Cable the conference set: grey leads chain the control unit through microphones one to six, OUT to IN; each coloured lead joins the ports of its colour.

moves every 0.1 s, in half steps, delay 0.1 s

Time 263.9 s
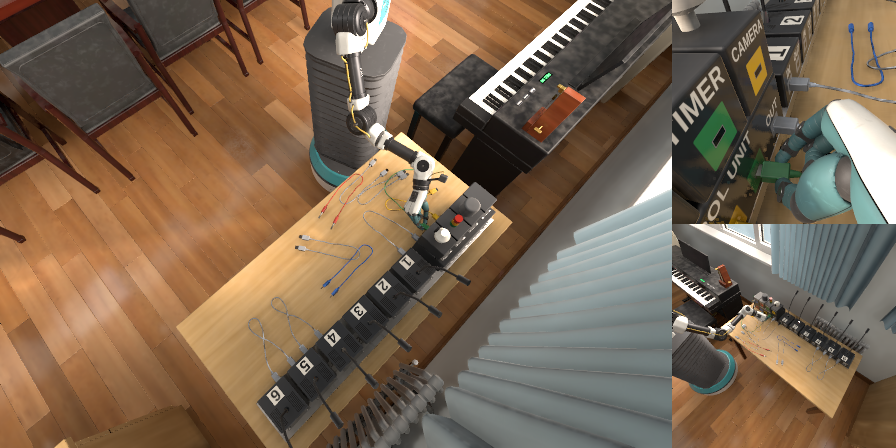C569 R587787362546572448425500434001t507539622i517564626m507545563r490543556l478542551e527759461

Rt501508497i500490497
Rt499500500i499500500
Rt500499500i499500500
hold
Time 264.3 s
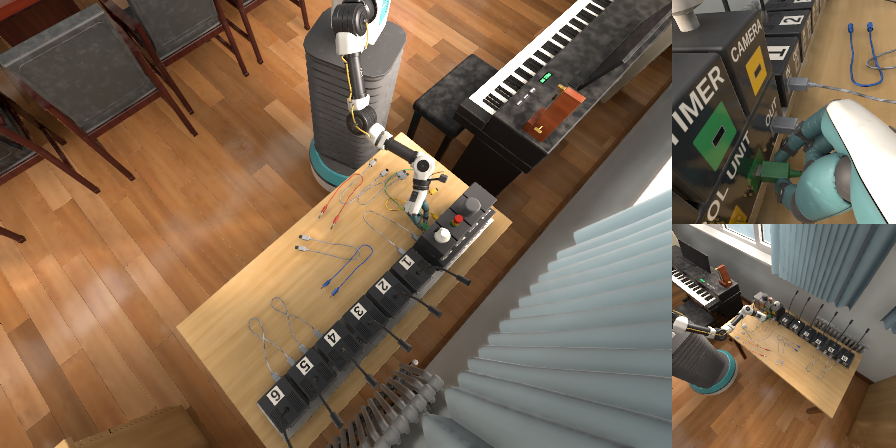C569 R587787362546572448425500434003t507537622i517565626m507545563r490543556l478542551e527759461

hold
R496496505500502500500
R494496509500504500500t500502500
R492496510500506500500
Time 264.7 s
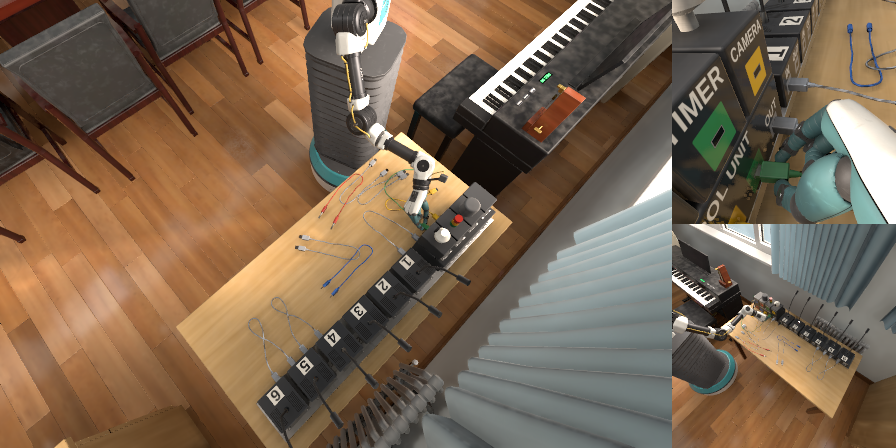C569 R586787362545572447424500435004t507536622i517566627m507545563r490543556l478542551e527759461

R492496510i500498499
R492496510500504500500t500503499
hold
hold
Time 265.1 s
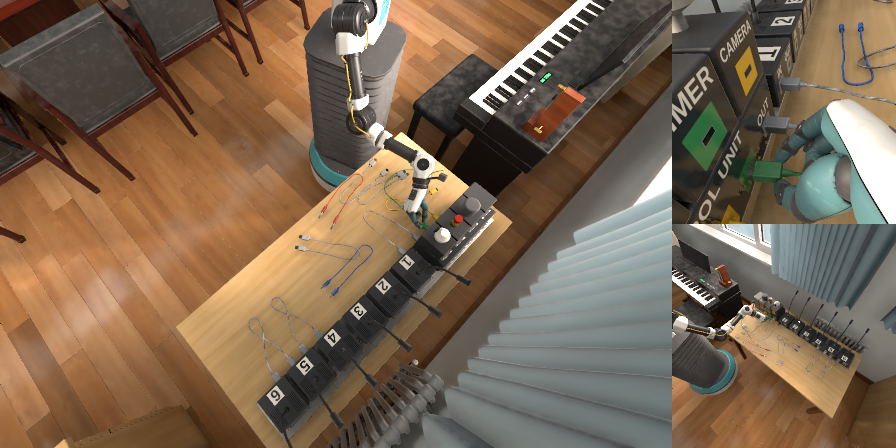C569 R585787364544572446423500437003t507537622i517566626m507545563r490543556l478542551e526759462

hold
R496496505t508497502i499496499m499499511r500498510l501497509
R494498506t508499501i499493498m499499509r500498509l501498507
R493498507i499494499m500500504r500499504l500499504
R494498506499498498500t502503500i500496499l500501499
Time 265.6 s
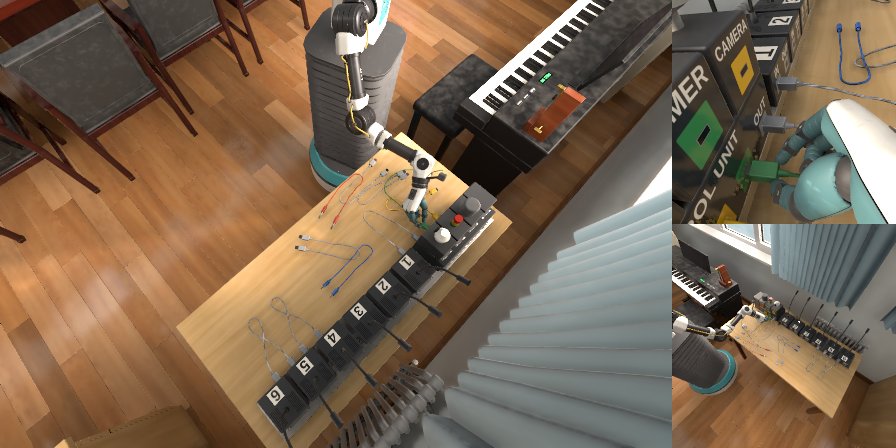C569 R584787364544572446423500437004t513535623i516563625m506543572r490540564l479539557e525760462

R496498505m500500498r500501498
R496500505i501497499m500500498r500501498l501500498
R496498505t502502500
R496498505
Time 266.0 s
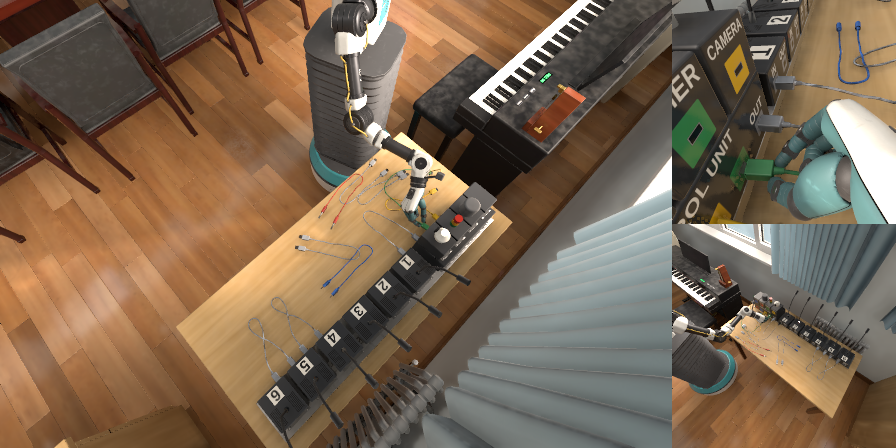C569 R584787365545571446423500436001t514537624i516561625m506544569r490541561l479540555e524760462

hold
Rt500502499i499498500
hold
Ri500498500
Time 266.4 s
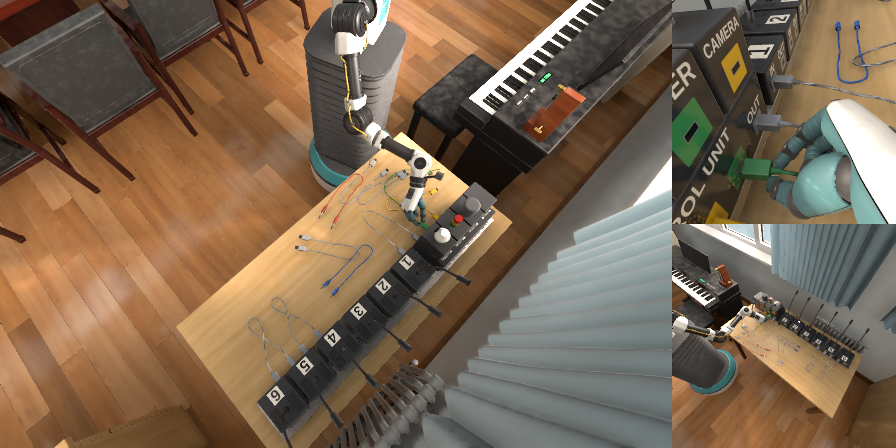C569 R583788365545571446423500436000t515537624i516560625m506544568r490541561l479540555e523760462

Rt501501500
Rt501502500i500497499
Rt501503500i500496499m500500499r500500499l500501499
R501494502500498500500m500500498r500500498
R506492498500496500500t501503499i501496499r500501498l500501499
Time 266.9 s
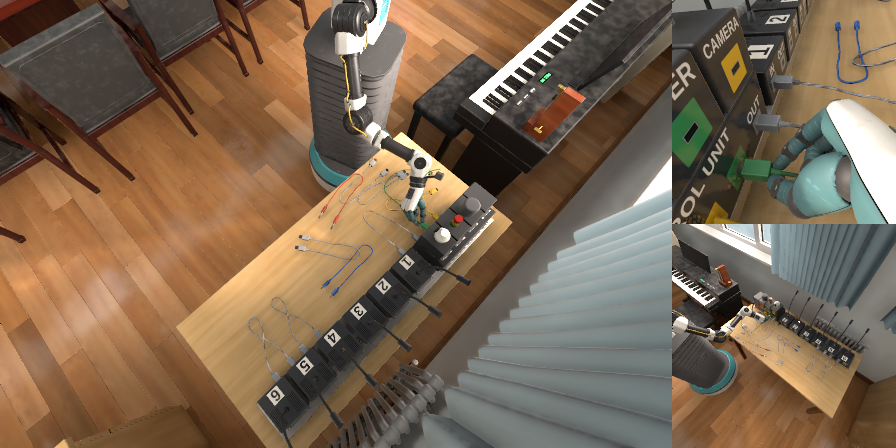C569 R583788365545571446423500436000t515539624i516558625m507544568r490541560l479540554e523760462

R513492494498502501500t501504499i501496499m500501498l500500499
R519492489498514501500i501495499l500500499
R525492490499526498500t503505498i501494498m500501498r500500498l500500499
R527490489499530498500t504506498i501491497m500500498r500501498l500501498
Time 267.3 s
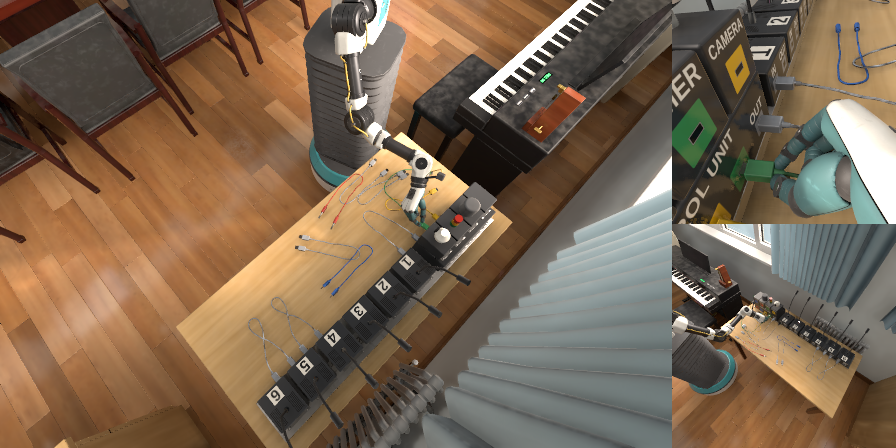C569 R584787364541572444420499440000t511541623i516559625m507545566r490542559l478541553e529759462

R527492489499526498500t505506498i502489496r500501498
R524492489497516499500t506506499i502487496
R524494489499508498500t507506499i502485495m500500499
R521492488i503484495
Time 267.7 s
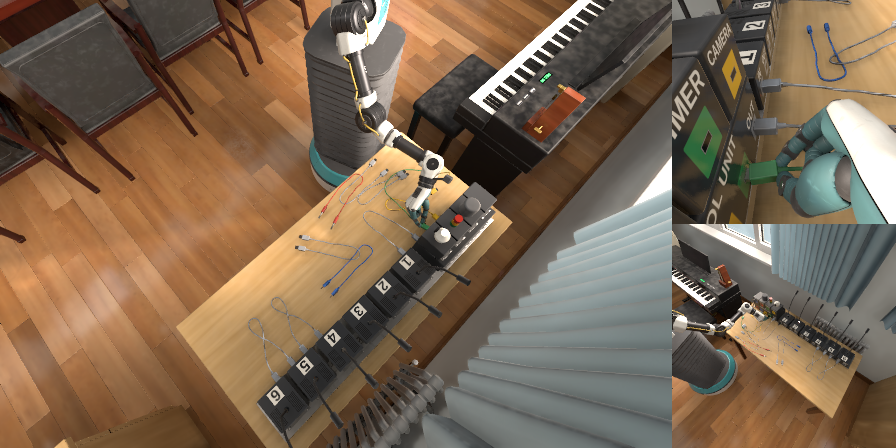C569 R585787364532572439412499453000t508545621i515562626m507545564r490543557l478542551e538756462

R521492488
Rt508504499
hold
hold
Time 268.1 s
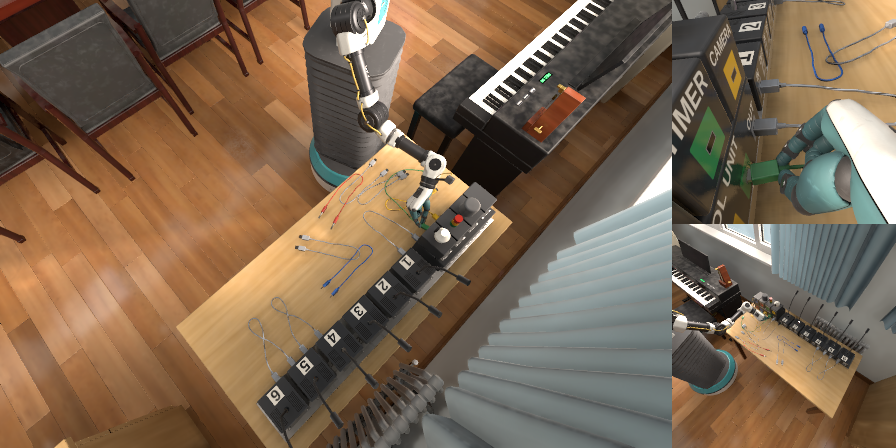C569 R585787364531573439411499454000t507547620i515563626m507545563r490543557l478542551e539756462

R512496497
R504496502
R501498504
R501498504
